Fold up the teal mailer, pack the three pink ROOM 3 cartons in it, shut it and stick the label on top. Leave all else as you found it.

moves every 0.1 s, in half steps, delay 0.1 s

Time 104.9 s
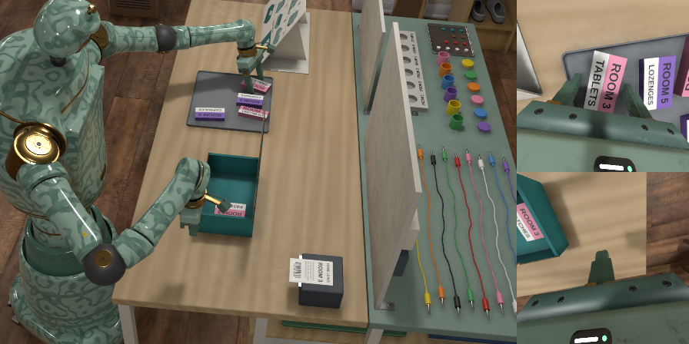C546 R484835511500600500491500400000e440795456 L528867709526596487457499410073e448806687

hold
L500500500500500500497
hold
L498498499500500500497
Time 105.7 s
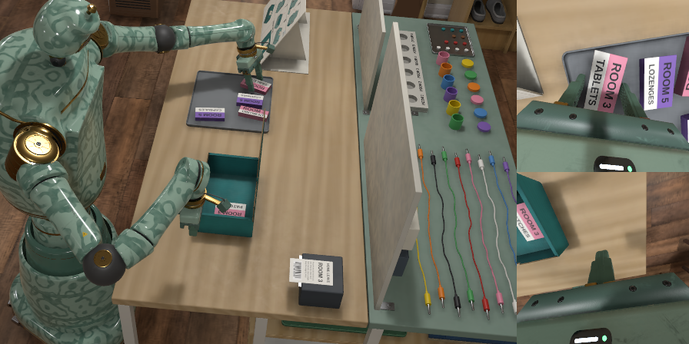C546 R484835511500600500491500400000e440795456 L528867709526596487457500410061e447806687

hold
L500498500500500500497
hold
L500498500500500500497
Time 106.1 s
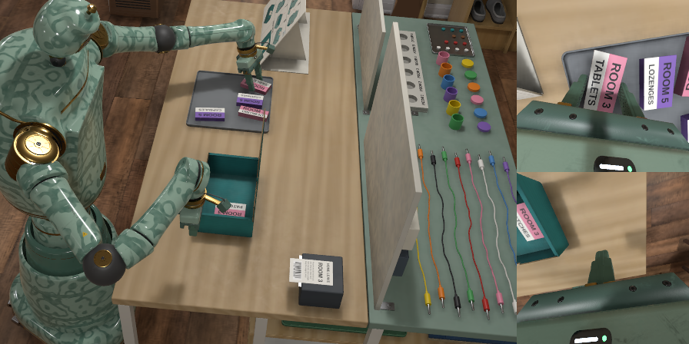C546 R484835511500600500491500400000e440795456 L528867709526596487457500410055e448806687

hold
L497498500500500500497
hold
hold
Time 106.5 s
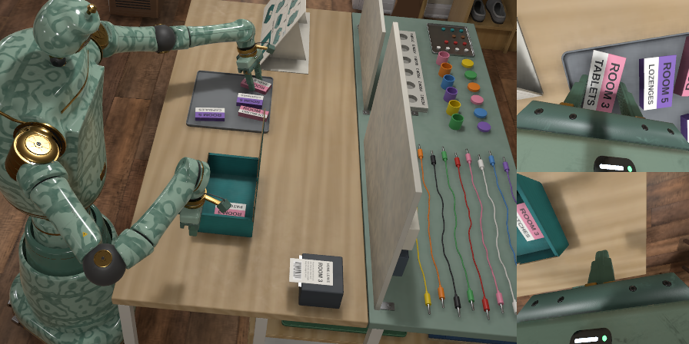C546 R484835511500600500491500400000e440795456 L528867709526596487457500410051e447806687

L500500500
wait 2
L492456501
L484416497500498500500
L475410473500496500500
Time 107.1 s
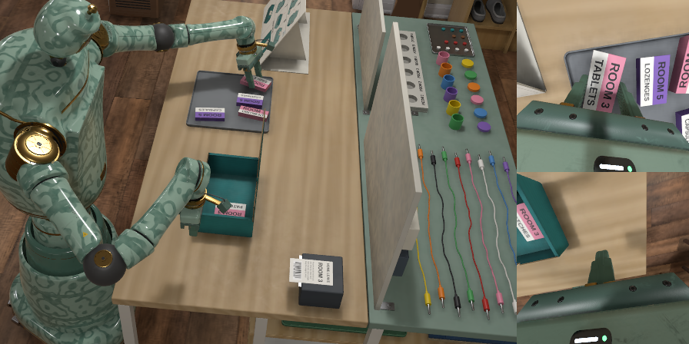C546 R484835512500600500491500400000e440795456 L527861709526596487457500410051e446806688

L473426439500492500500
L471444406500490500500
L469456386500490500500
L469462377497490500500
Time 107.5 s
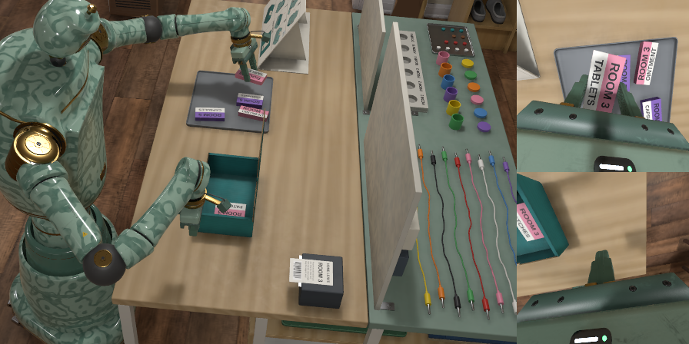C546 R484835511500600500491500400000e440795456 L521846691527596490463501407051e434804697

L470464376497488500500
L473472376499488502500
L477478374499488502500
L481488372497488500500
